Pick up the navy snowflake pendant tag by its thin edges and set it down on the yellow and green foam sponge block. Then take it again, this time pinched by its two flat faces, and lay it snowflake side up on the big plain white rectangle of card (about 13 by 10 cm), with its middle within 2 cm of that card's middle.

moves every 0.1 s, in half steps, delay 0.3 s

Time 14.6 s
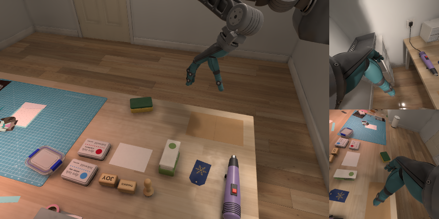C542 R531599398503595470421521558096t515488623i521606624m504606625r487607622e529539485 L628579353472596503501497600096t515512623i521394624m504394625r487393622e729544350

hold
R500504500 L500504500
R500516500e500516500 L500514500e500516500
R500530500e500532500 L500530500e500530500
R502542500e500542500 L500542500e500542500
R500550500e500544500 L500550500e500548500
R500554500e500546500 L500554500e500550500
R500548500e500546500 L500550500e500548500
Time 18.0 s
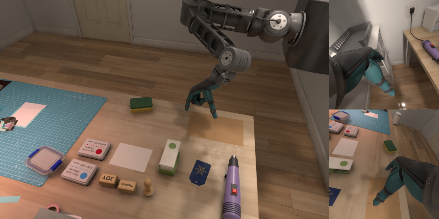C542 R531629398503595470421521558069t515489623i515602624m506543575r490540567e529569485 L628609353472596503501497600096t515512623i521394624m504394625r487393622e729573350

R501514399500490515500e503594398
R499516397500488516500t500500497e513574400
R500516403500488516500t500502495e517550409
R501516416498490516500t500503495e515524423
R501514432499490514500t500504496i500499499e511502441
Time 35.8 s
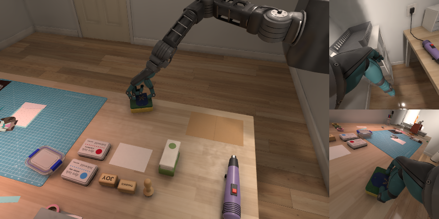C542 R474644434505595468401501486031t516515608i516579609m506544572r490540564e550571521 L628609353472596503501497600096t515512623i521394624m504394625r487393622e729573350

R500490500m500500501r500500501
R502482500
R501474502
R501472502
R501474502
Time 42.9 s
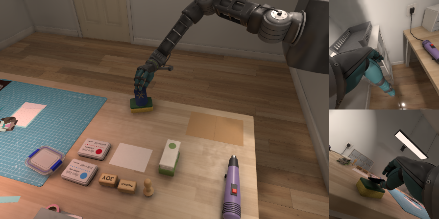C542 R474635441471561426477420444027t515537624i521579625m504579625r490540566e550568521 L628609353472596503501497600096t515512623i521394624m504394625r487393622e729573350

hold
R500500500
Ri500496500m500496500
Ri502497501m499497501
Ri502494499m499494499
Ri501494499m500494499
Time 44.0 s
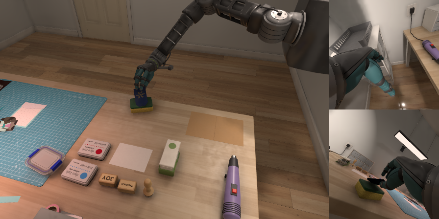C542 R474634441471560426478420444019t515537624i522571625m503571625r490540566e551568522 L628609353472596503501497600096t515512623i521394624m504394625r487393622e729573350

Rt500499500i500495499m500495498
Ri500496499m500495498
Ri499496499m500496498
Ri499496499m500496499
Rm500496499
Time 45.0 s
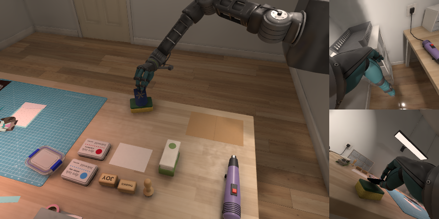C542 R474634441471560426478420444005t515536624i521558623m504555619r490540566e551568522 L628609353472596503501497600096t515512623i521394624m504394625r487393622e729573350

R500496500i499496499m500496498
R500484498i499496498m500496498
R499470496i499496498m500496498
R498454477t500501500i500496498m500496498
R496446451t500502500m500496498
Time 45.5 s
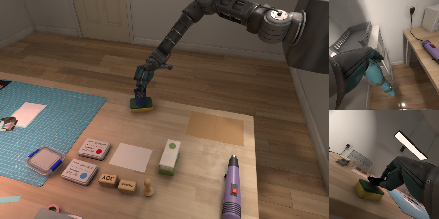C542 R474634441471560426478420444000t515536624i521552621m505549617r490540566e551567522 L628609353472596503501497600096t515512623i521394624m504394625r487393622e729573350

R495454422504500499500t500503500i500497500
R493472403507500498500t500505499i500497500m501496498
R494490393507500496500t500506498
R494500391507500498500t500507498i500495498e464522464
R494508393507500498500t500508497i499495497m501496498e461532459
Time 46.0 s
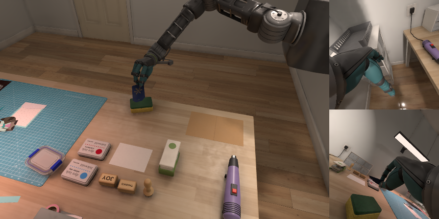C542 R473623431471561427478421443000t515535625i521548620m504544615r490540566e551563522 L628609353472596503501497600096t515512623i521394624m504394625r487393622e729573350

R491514395507502498500i499495497e460532453
R491518395507502498500e458532444
R493524397507500498500e458536438
R494530402506500500500
R494540410506500500500
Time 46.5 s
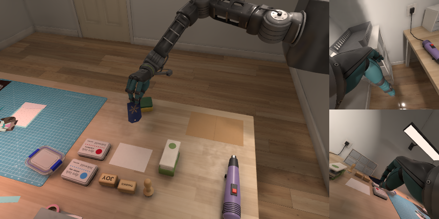C542 R471623402473567431475426438000t515534625i520546619m505543615r490540566e541569510 L628609353472596503501497600096t515512623i521394624m504394625r487393622e729573350

R495546429504500499500
R497544448
R497538470
R497528487
R499516496
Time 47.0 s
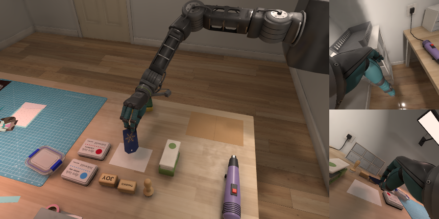C542 R470633377474571435474430434000t515534625i520546619m505543615r490540566e531577492 L628609353472596503500497600096t515512623i521394624m504394625r487393622e729573350

hold
hold
hold
R500504502
R500508500
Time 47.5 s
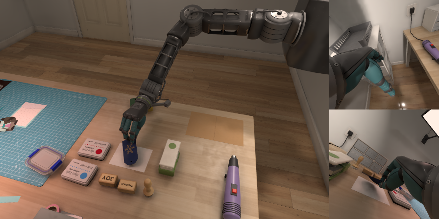C542 R469639373474571435474430434000t515534625i520546619m505543615r490540566e529579486 L628609353472596503501497600096t515512623i521394624m504394625r487393622e729573350

R500510500
R500506500
hold
hold
R500500500t500505499i500505502m499505503
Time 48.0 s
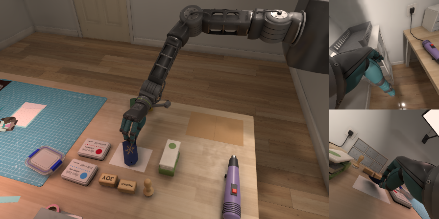C542 R469641373474571435474430434000t515534625i520546619m505543615r490540566e528579485 L628609353472596503501497600096t515512623i521394624m504394625r487393622e729573350

Rt500507499i500504501
Rt499506499i499506502m499505503
Rt499505499i499506502m500505503
Ri499506502m500505503
Rt499501500i499506502m500505503
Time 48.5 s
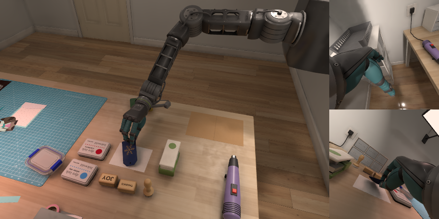C542 R469641373474571435474430434000t515536625i520549620m504547617r490540566e528579485 L628609353472596503501497600096t515512623i521394624m504394625r487393622e729573350

Rt500497501i500506502m499505503
Ri500506502m499505503
Rt501498500i501506502m500505503
Ri501506502m500506502
Ri501506501m501506502
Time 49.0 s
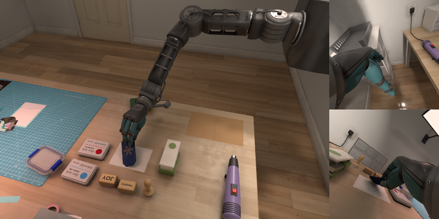C542 R469641373474571435474430434002t514539624i519559624m503554621r490540566e528579485 L628609353472596503501497600096t515512623i521394624m504394625r487393622e729573350

Ri500506501m501506502
R500500500502500499500i500519501m501516503
R500506500507500498500i500519501m500515502
R500514500512500495500i501519500m500515501
R501520502514500493500i501517498m500514500
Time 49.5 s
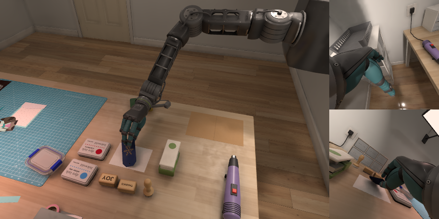C542 R469641373474571435474430434014t515537624i520568626m504563625r490540566e528579485 L628609353472596503501497600096t515512623i521394624m504394625r487393622e729573350

R501520504516500494500m500514499
R503518505516500494500m500514498
R503516505512500495500m500512498
R504510509507500498500i500501500m500508499
R505504514
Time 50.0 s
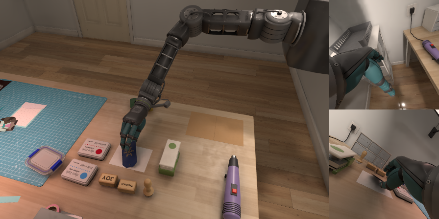C542 R470645374478579443471439427040t515537624i521597626m504587627r490540566e528579485 L628609353472596503501497600096t515512623i521394624m504394625r487393622e729573350

R507502520
R510500525
R511498530
R513494532
R513482530
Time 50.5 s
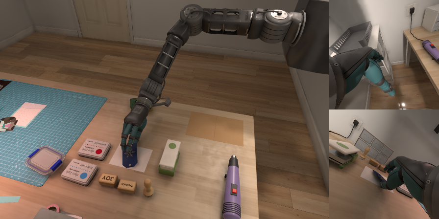C542 R471647377479583448469444423048t515537624i521600625m504599626r490540566e529578487 L628609353472596503501497600096t515512623i521394624m504394625r487393622e729573350

R512468528
R509452523
R506438516
R505434512
R502440507
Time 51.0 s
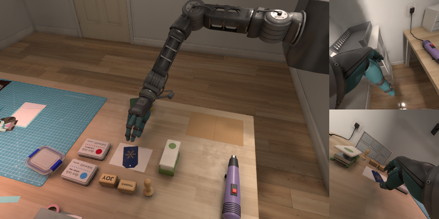C542 R474643385479583448469444423048t515537624i521600625m504600626r490540566e532575495 L628609353472596503501497600096t515512623i521394624m504394625r487393622e729573350

R501454502500500498500
R502472500
R500486500
hold
R500500500
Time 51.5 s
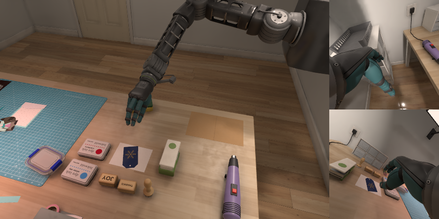C542 R475628388480583448469444423048t515537624i521600625m504600626r490540566e535565501 L628609353472596503501497600096t515512623i521394624m504394625r487393622e729573350

hold
hold
hold
hold
hold
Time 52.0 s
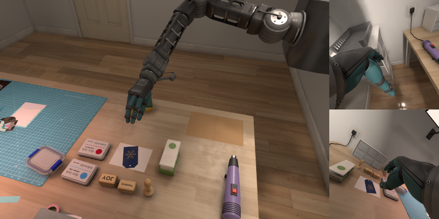C542 R475626388480583448469444423048t515537624i521600625m504600626r490540566e535564501 L628609353472596503501497600096t515512623i521394624m504394625r487393622e729573350

hold
hold
hold
hold
hold
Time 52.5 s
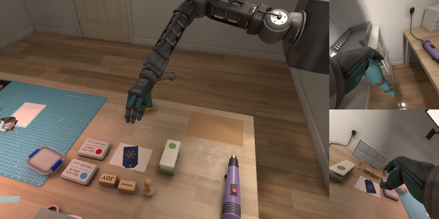C542 R475626388480583448469444423048t515537624i521600625m504600626r490540566e535564501 L628609353472596503501497600096t515512623i521394624m504394625r487393622e729573350

done
